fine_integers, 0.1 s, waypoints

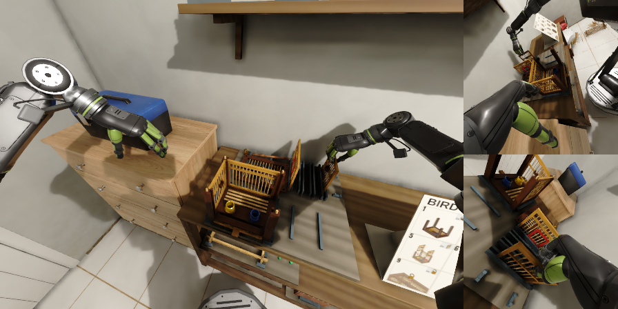R 542 -474 976, 17 -6 -98, 29 96 0, 4, tips 15 37 124, 21 57 125, 4 55 125, -12 52 122, -28 53 109. L 452 225 1135, 0 0 -100, -1 100 0, 96, tips 15 12 123, 21 -106 124, 4 -106 125, -13 -107 122, -28 -104 102. Base. Camera 107 -7 1426, 74 -5 -67, -7 -100 0
54183,-47414,97559,4361,29336,-456,356,1533,3713,12421,2143,5658,12478,425,5480,12518,-1243,5226,12182,-2774,5278,10927,45238,22475,113473,211,-31391,-77,9600,1507,1200,12309,2108,-10565,12424,400,-10618,12530,-1252,-10691,12154,-2812,-10437,10222,0,0,0

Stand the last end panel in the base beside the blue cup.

53971,-46904,100188,4382,29308,-460,0,1600,4887,12014,2101,5109,12293,440,5202,12383,-1191,4877,12025,-2766,5274,10928,45233,22466,113477,434,-31396,-73,9600,1507,1200,12308,2108,-10564,12424,400,-10618,12530,-1252,-10691,12154,-2812,-10437,10222,-46,11,-1
